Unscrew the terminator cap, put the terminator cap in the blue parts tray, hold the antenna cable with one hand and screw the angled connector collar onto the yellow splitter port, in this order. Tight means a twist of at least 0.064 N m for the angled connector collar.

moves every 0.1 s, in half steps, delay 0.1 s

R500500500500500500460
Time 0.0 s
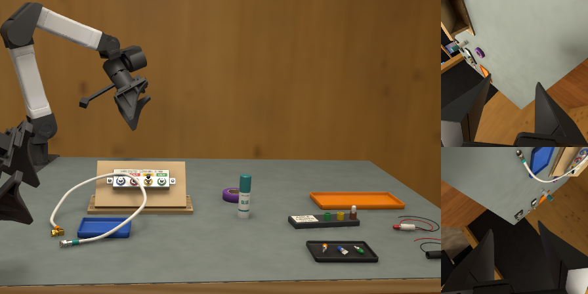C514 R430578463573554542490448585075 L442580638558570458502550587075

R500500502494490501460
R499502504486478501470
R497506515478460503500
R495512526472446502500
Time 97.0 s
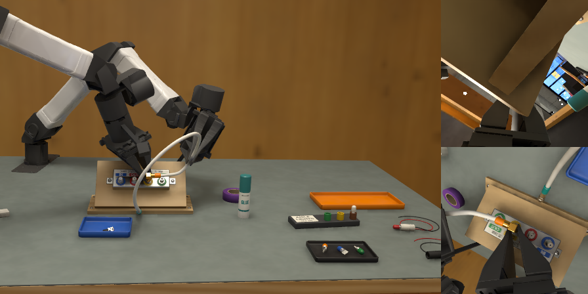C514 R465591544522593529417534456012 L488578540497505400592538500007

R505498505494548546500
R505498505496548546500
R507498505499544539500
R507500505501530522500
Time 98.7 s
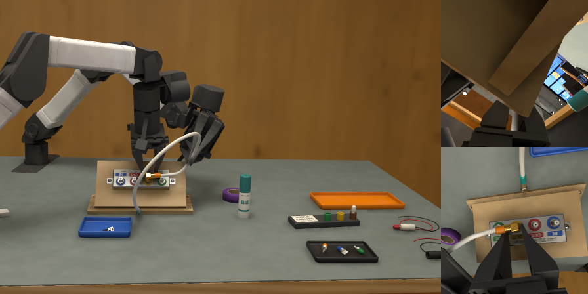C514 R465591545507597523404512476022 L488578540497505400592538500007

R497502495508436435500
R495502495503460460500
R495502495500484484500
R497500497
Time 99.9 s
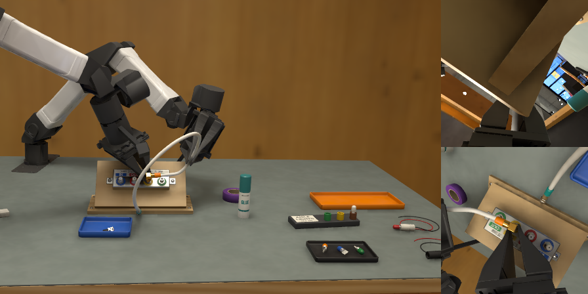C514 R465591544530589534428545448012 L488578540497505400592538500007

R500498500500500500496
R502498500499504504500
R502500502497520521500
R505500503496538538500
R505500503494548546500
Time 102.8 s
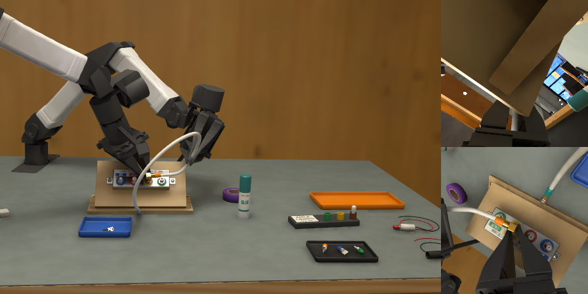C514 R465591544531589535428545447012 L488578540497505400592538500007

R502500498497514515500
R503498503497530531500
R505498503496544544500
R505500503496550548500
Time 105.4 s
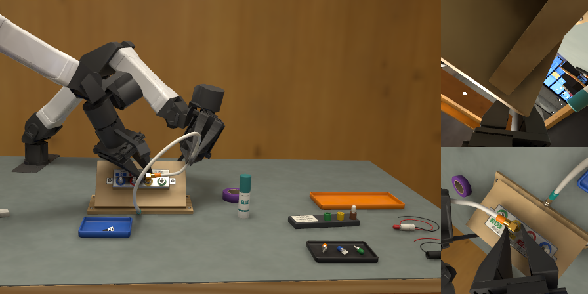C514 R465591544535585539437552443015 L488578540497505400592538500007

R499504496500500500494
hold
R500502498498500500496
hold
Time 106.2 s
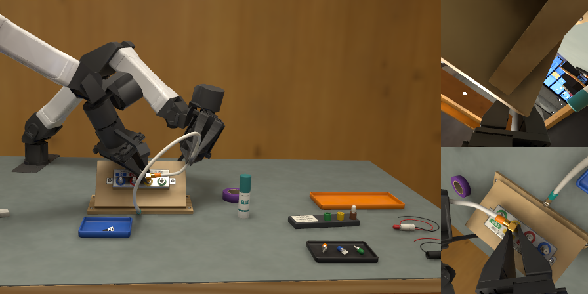C514 R465591544530589535429545446012 L488578540497505400592538500007

R505502503492556557500
R505500505492560557500
R507500503494560555504
R507502503494554548500
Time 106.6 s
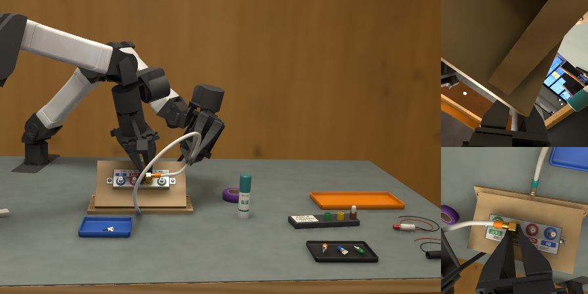C514 R465591544508597523405514473012 L488578540497505400592538500007

R506504501496536530500
R506504501499518513500
hold
hold
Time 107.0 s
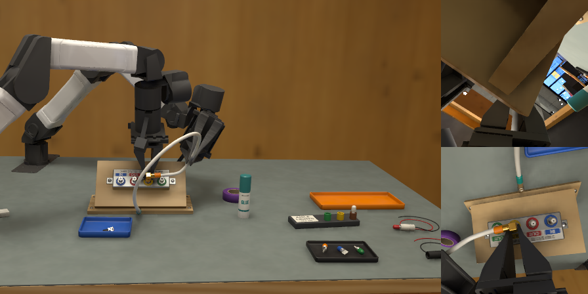C514 R465591544497598521401500487012 L488578540497505400592538500007

hold
hold
R506504501500502498510 L494504501501504504521
hold
hold
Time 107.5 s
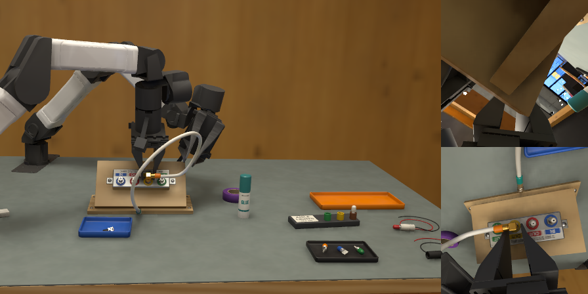C514 R465591544497598520401500488022 L488579540496506400592539499028

hold
R504496499501500496500 L497502507
R503482495503494493500 L498500519
R498464490503484485500 L499500531
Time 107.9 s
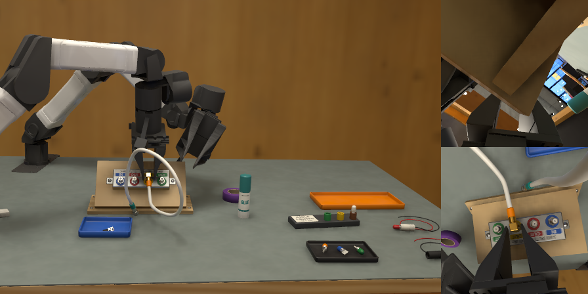C514 R465589543500598522401503485022 L487579542496506400592540498028

R493452487502472473500 L499498539
R488446484503464460500 L500498547
R482446484504454452500 L502498557
R482456485503460458500 L503496551
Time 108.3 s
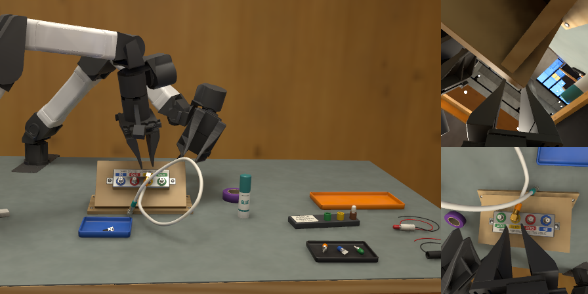C514 R463580541516595525409524465022 L488578550496506400592540498028

R490476490501476477500 L501498531
hold
hold
hold
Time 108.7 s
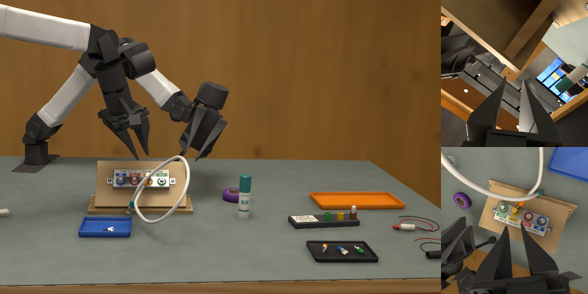C514 R462577540522593528416533457022 L488578554496506400592540498028

hold
hold
hold
hold
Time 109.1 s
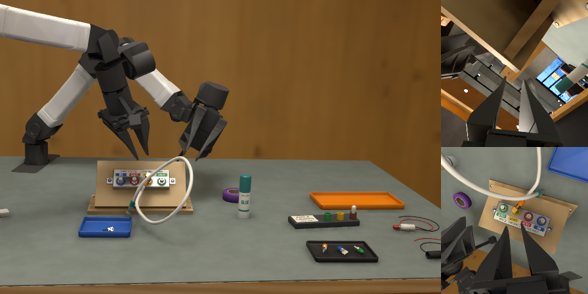C514 R462577540522593528416533457022 L488578554496506400592540498028

hold
hold
hold
hold
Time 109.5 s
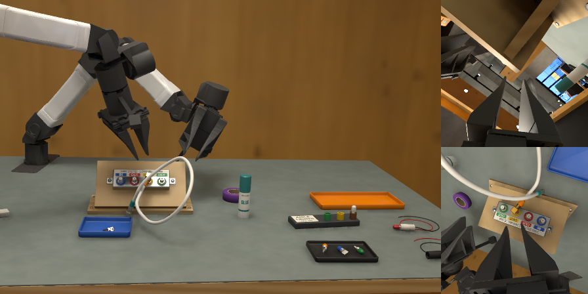C514 R462577540522593528416533457022 L488578554496506400592540498028

hold
hold
hold
hold
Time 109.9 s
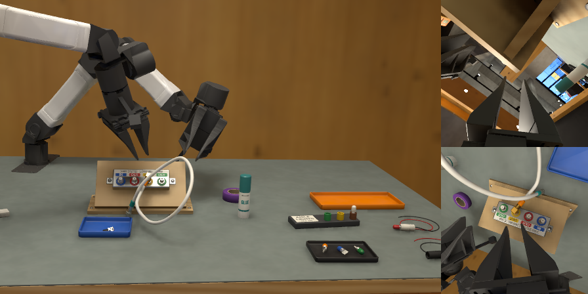C514 R462577540522593528416533457022 L488578554496506400592540498028

hold
hold
hold
hold
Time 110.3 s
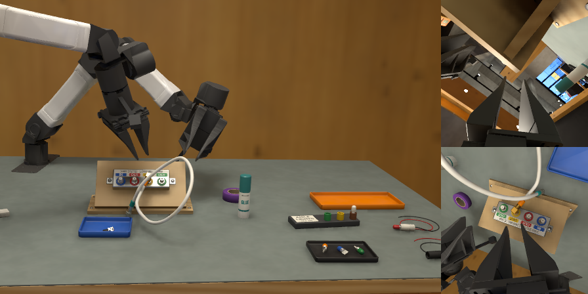C514 R462577540522593528416533457022 L488578554496506400592540498028

done
